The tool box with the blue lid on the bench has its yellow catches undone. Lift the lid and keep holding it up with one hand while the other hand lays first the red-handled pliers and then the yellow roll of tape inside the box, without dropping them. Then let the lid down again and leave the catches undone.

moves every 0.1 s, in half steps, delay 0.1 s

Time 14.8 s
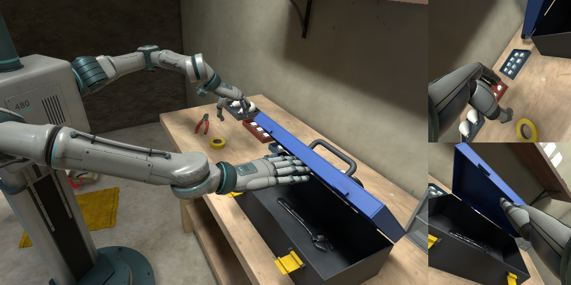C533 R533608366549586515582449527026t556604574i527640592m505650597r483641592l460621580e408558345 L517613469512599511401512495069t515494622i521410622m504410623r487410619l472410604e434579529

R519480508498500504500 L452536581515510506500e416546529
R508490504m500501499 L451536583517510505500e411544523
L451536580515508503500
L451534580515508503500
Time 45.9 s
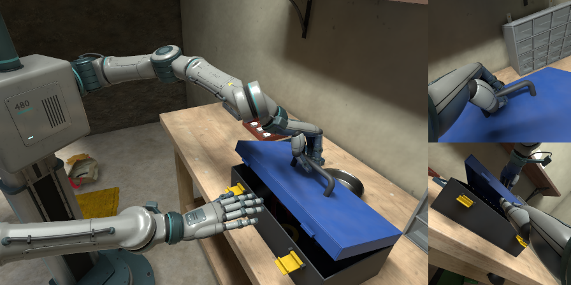C533 R506631356558580518576440524026t556604574i527640592m505650597r483641592l460621580e381586315 L560599381532590469411517459004t514466623i522446621m504448623r487447620l472446607e467562453

R422482476 L479516493511500478500t504474488i499510496m500504497
R443488484 L482516494510500477500i499512496
R471494492 L484516492509500480500t503478490i499515494m500503498l500499501
L485516494508500481500t502480491i499516494l501494501
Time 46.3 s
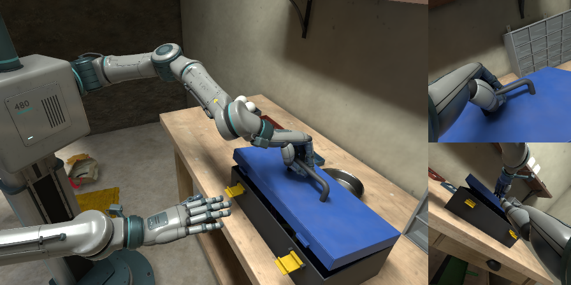C533 R489627350558580518576439524026t556604574i527640592m504650597r483641592l460621580e365583308 L556603379546585476415535461000t515460621i521444621m504450621r487450620l472447606e467561455

L489514496508500484500r500501500l501496501
R500500500 L490510497506500488500m500501500l500501500
L493506498504500492500l500501500
L496506498503500495500
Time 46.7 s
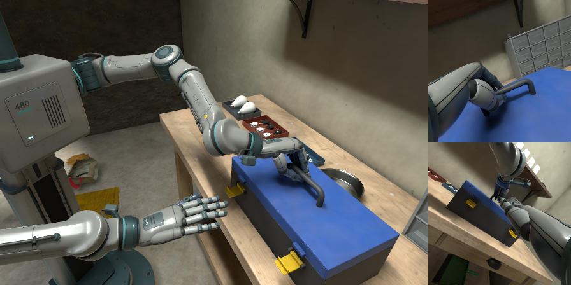C533 R488627350557580519576440524026t556604574i527640592m504650597r483641592l460621580e364582308 L554606378557580481420548463000t515461621i522445621m504451620r487451620l473444607e467562453

Lm501502499l500501500
hold
hold
Lt501490496i499507497m500501499
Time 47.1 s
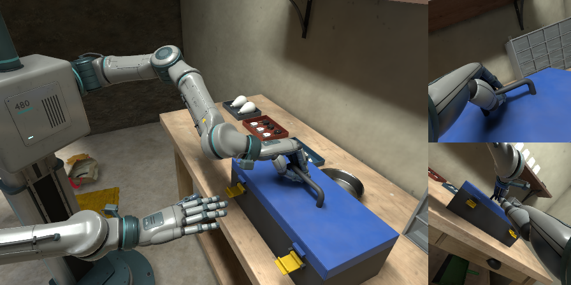C533 R488627350557580519576440525026t556604574i527640592m504650597r483641592l460621580e364582308 L554606378559579482422550463000t515460621i522445621m505451620r487451620l472446607e467563453

Lt500501500i500499500m499500500l500499500
Lt500502500i500498500m500498500r500497500l500497500
Lt500504500i500497501m500496500r499492501l500495501
Lt500511500i500490501m500488501r500486500l500486501
Lt500512501i500485501m500486501r500482499l500488500
Li499488501m500485502r501487499l501493500
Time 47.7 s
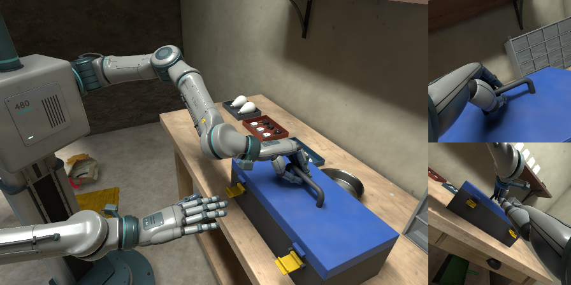C533 R488627350557580519576440524026t556604574i527640592m504650597r483641592l460621580e364582308 L554606378559579482421550464008t515465621i522439623m504445621r486443621l472439608e467563453

Li499496499l500494500
Lt500502500i499501499l500496500
hold
hold
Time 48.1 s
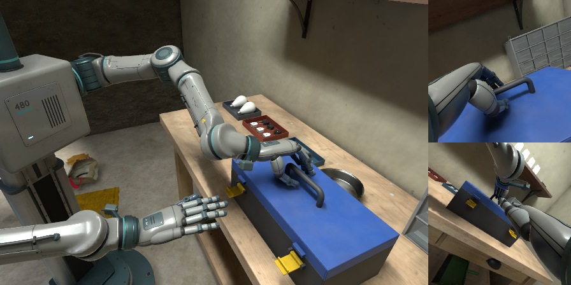C533 R488627350557580519576440525026t556604574i527640592m504650597r483641592l460621580e364582308 L554606378559579482421550464029t515474622i521429623m504431623r487430620l472428608e467563453

hold
L498494501t500512500i500489500m500488500r500488500l500489498
L494482502t500515500i500485500m500484500r500487500
L487466506i500488500r500488500l501491498e501486517
L479454509t500506500l500494498e501484527
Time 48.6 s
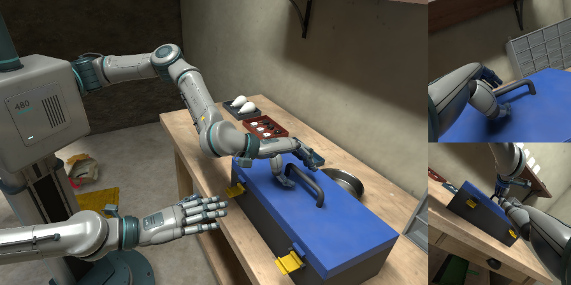C533 R488627350557580519576440524026t556604574i527640592m504650597r483641592l460621580e364582308 L553604378559579482421550464053t515486622i521418623m504418623r487419620l472418606e467562453

L470452517t500510500i500491499m500491500r500489500l499490497
L458454524t500511500i500490499m500490500r500489500l499490496
L445460531
L436466538
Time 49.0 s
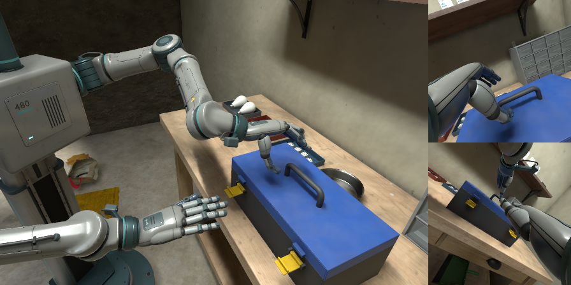C533 R488627350557580519576440524026t556604574i527640592m504650597r483641592l460621580e364582308 L545593382559579481422550464076t515498622i521407622m504407623r487406620l472407603e467556461

L430470541
L428474542e492484557
L438478537e493492549
L451482529
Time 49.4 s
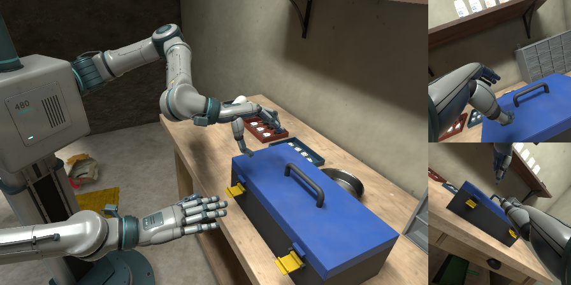C533 R488627350557580519576440524026t556604574i527640592m504650597r483641592l460621580e364582308 L529587391559578481422550464079t515500622i521405622m504405623r487405620l472406602e465551474

L468488518
hold
L498502501
hold
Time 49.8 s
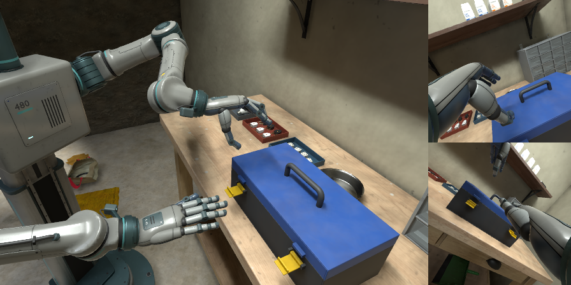C533 R488627350557580519576440524026t556604574i527640592m504650597r483641592l460621580e364582308 L524584394559579481422550464079t515500622i521405622m504405623r487405620l472406602e464550479

hold
hold
hold
hold
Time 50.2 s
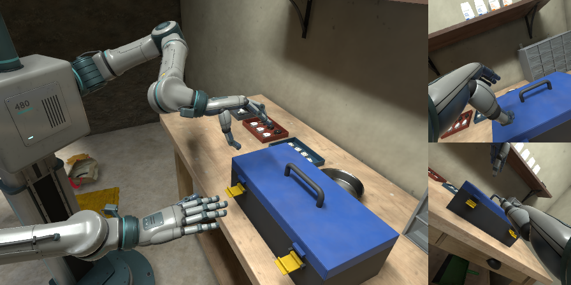C533 R488627350557580519576440525026t556604574i527640592m504650597r483641592l460621580e364582308 L524585394559579482421550464079t515500622i521405622m504405623r487405620l472406602e464550479

hold
hold
hold
hold
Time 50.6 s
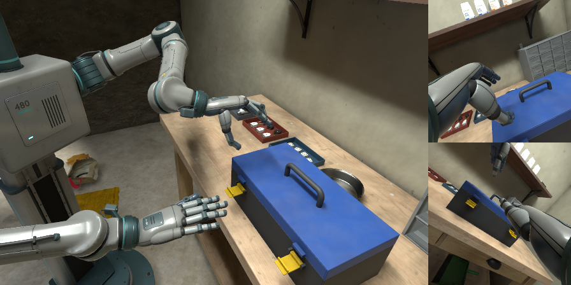C533 R488627350557580519576440525026t556604574i527640592m504650597r483641592l460621580e364582308 L524585394559579482421550464079t515500622i521405622m504405623r487405620l472406602e464550479

done
